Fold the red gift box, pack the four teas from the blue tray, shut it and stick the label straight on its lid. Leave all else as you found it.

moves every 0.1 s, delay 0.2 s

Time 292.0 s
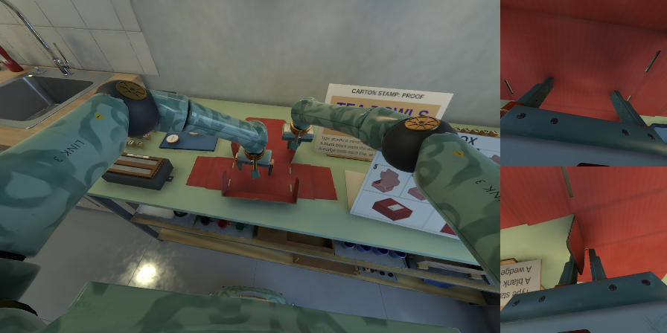C551 R542628380503597526401500511021e568549304 L502634353503598517402500520107e446541316 E506552

R501501501500500500496
R500501501500500500496
R500501501500500500497
R500501501500500500497
hold
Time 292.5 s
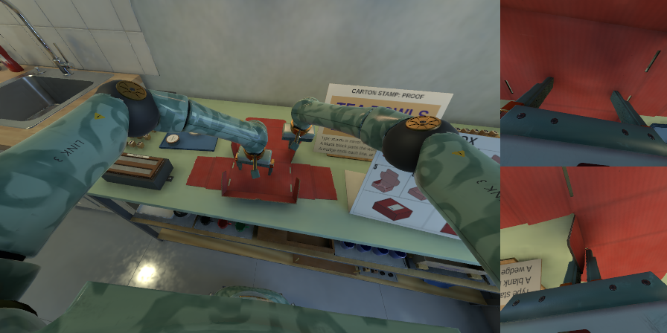C551 R542627380503596526401500511010e568549304 L502634353503598517402500520107e446541316 E506552

R500501501500500500497
hold
hold
R501500500
R500495495
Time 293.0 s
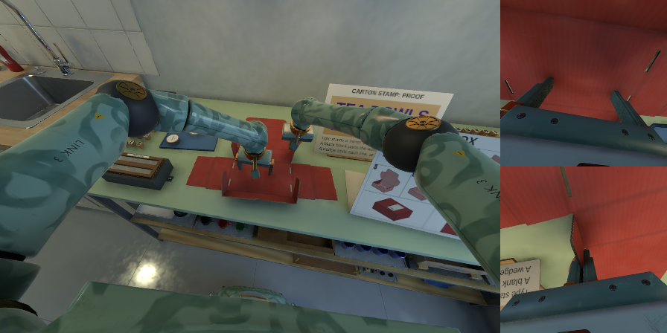C551 R542627380502596526401500511002e568549304 L502634353503598518402500520107e446541316 E506552

R498489489499500499505
R497486483498500500500e517478499
R496486480
R496489479
R496492478
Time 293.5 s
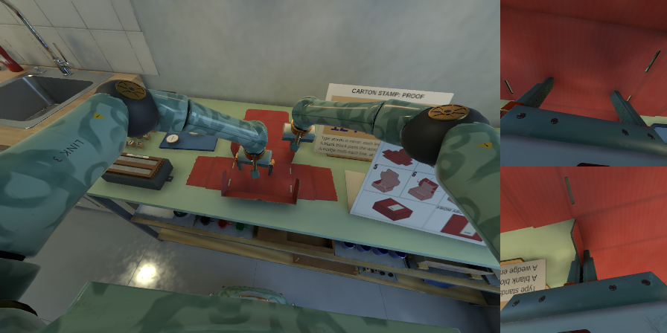C551 R542624375503596528401500511003e573544304 L502633353503598517402500521107e446540316 E506552

R495496476
R495499476498499501505
R495503475
R495507475
R495511476
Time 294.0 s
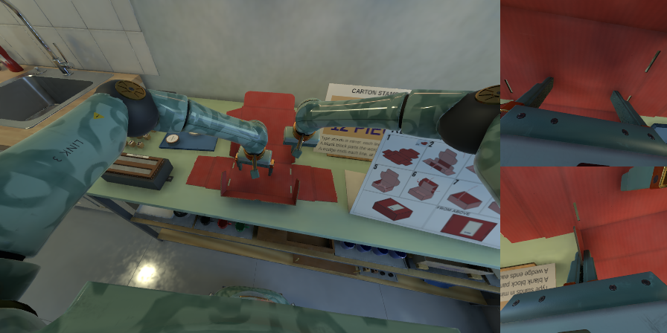C551 R541620365503596529401500512003e582535302 L502633353503599517402500521107e446541316 E506552

R495515477
R495519478
R496521480497499500500
R496522483e499505500
R497522487
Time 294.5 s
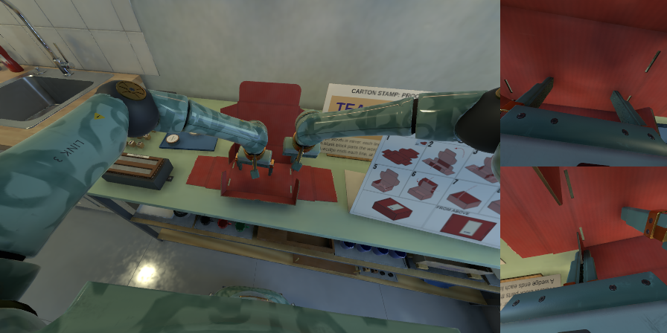C551 R540623355503596528401500512003e586534301 L502633353503598517402500521107e446541316 E506552

R498518492
R498515496e501514500
R499511499 L498508500
R498509499 L497505499
R494507493e501506499 L493504491
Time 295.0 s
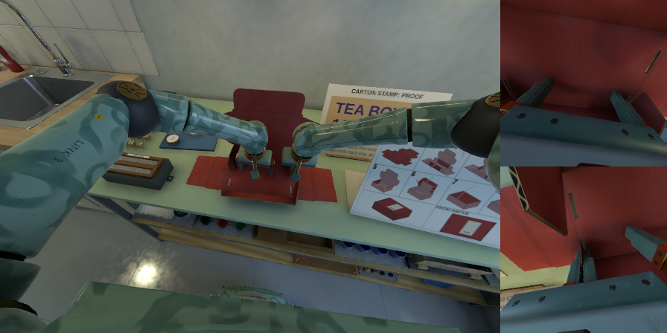C551 R539629351503596527401500512003e586536301 L502634353503598517402500521107e446541316 E506552

R489506484e501506499 L488504483e484499501
R486505476e499503500 L486504477e478501501
R485504475e497499501 L486504475e481501501
R485503475 L486504475
R485502475 L486504475
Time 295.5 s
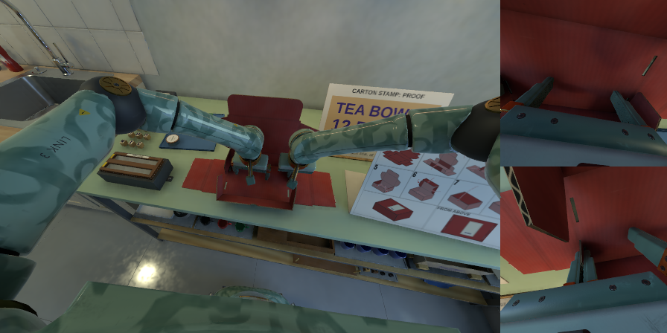C551 R535630342503596527401500511003e587537300 L497633345503598518402500520107e439539316 E506552

R485502475 L486504476
R486502477 L487503477e485500499
R491502485 L491499484e486503499
L496494493e490502499
L499485499
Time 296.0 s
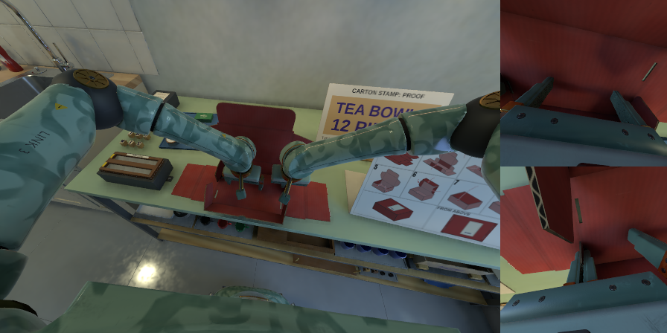C551 R529631332503597526401500511003e584536301 L491633334503598517402500520108e431537315 E506552

L498477499501499500500
L493469495503498499500
L487465492505496499496
L481465490507495499500
L476469489508494499496
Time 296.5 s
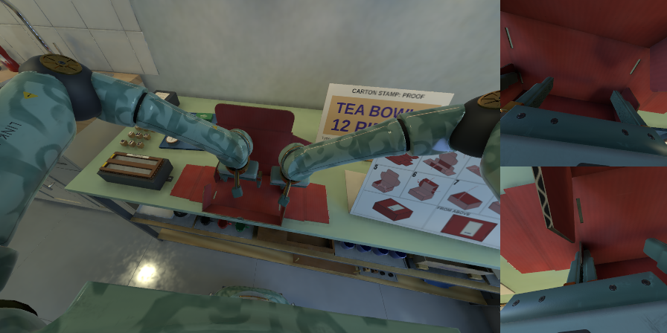C551 R529631332503597526401500511003e584536301 L488621332504598521401500517103e425529314 E506552

L469477492507496499500
L462487495506497499500
L458494498505499500500
L459497499505499500500e454511482
L474498499e468512487
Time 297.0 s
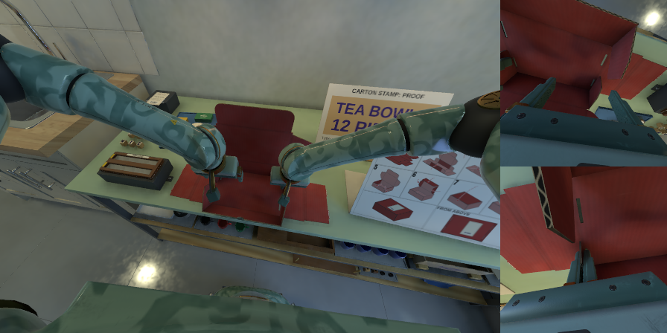C551 R529631331503597526401500511003e584536301 L472610328504594533401500511099e408520308 E506552

L490500499
L500500500500500501496
hold
L500500500500500500496
hold
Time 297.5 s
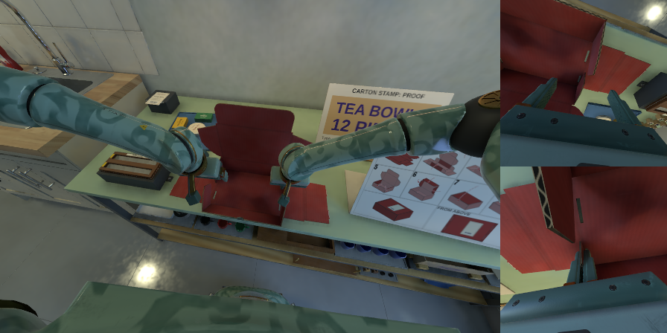C551 R529630331503597526401500511003e584536301 L465610328504593535401500511095e400523304 E506552

L500500500500500500496
hold
L500500499500500500496
hold
L500500500500500500496
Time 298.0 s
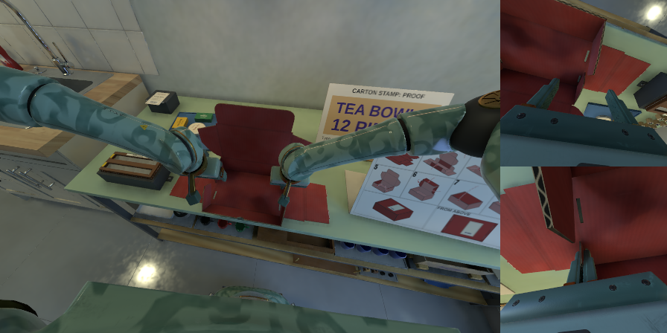C551 R529630331503597526401500511003e584536301 L465610328504593536401500511083e400523304 E506552

hold
L500500500500500500496
hold
L500500500500500500496
hold
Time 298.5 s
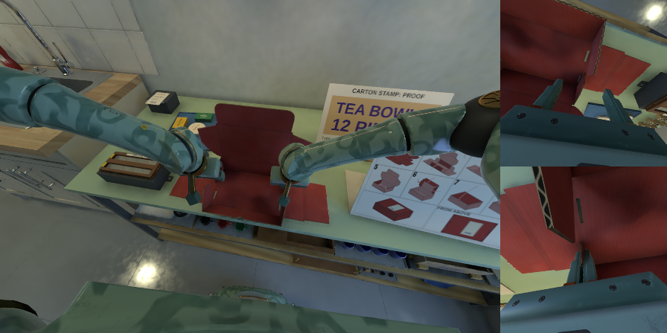C551 R529630331503597526401500511003e584536301 L465610328504593536401500511075e400523304 E506552

L500500499500500500496
hold
L500499500500500500496
hold
L500500500500500500496
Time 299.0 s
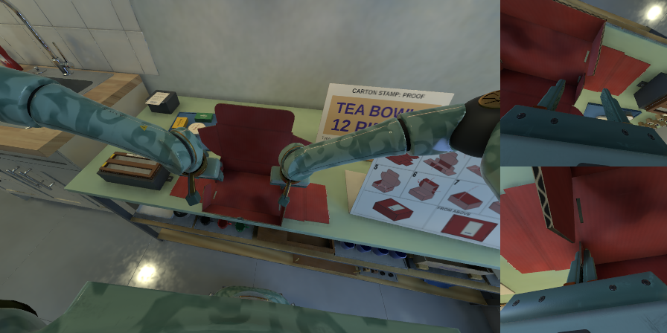C551 R529630331503597526401500511003e584536301 L465610328504593536401500511063e400523304 E506552

hold
R500501500500500500490 L500501499500500500493
L498510497501502500500
L496524494501505500500
L495532493501505500500e491531499
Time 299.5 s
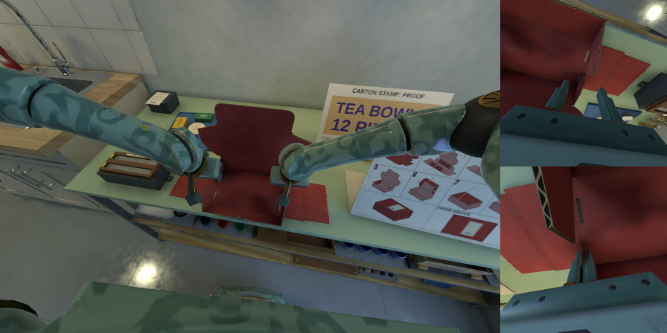C551 R529630331503597526401500511002e584536301 L465611328504593536401500512052e399525304 E506552

L496532495501504499496e493533498
L498530497e495530498
L500528498501501500497
L502521504502500500500
L504512510503500499497
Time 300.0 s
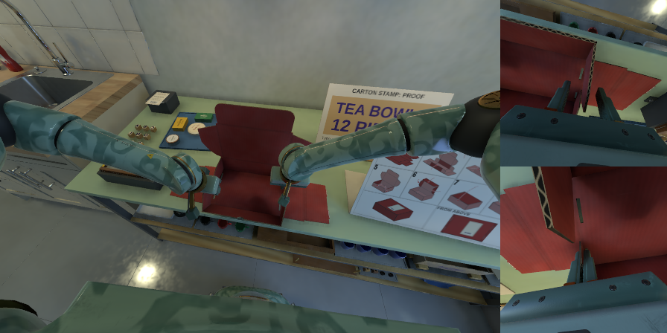C551 R529631331503597526401500511002e584537301 L463626325507593536402500517045e397537304 E506552

L504505514503500499500
L504504515503500499497
L504506517504500499500
L504508518505500499497
L504510517505500499500
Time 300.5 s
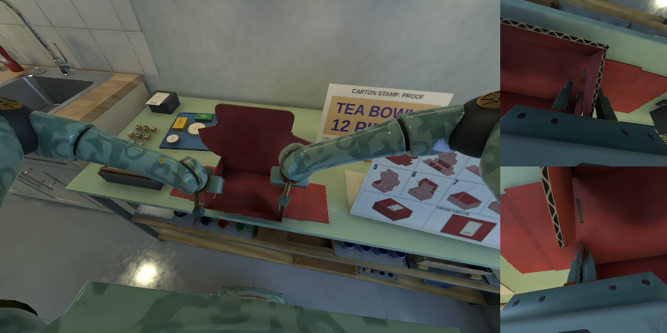C551 R529631332503597526401500511002e584537301 L465630333508591541402500518039e400543305 E506552

L503512515506499499500
L502512512
L501512508504500500500
L500511504504500500500
L499509500504500500464
